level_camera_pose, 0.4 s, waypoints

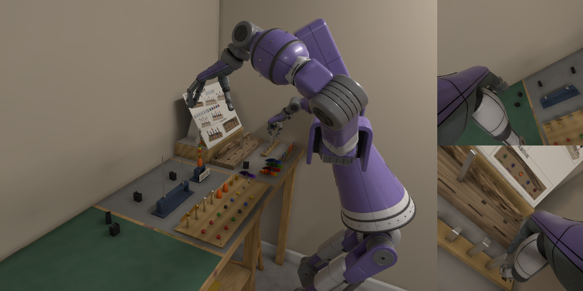R 336 630 1715, 8 98 15, -89 0 46, 11, tips 15 29 124, 15 65 125, 6 43 74, -10 40 66. L -14 248 913, 0 100 0, 94 0 -33, 96, tips 15 12 123, 21 -106 124, 4 -106 125, -13 -107 122. Base. Camera 711, 1 38 92, 100 -3 0
R584657679508598515411500546011t500500500i500500500m500500500r500500500 L497562478500600500594500467096t500500500i500500500m500500500r500500500 B500500500

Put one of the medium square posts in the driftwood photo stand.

R584660679508599515411500546011
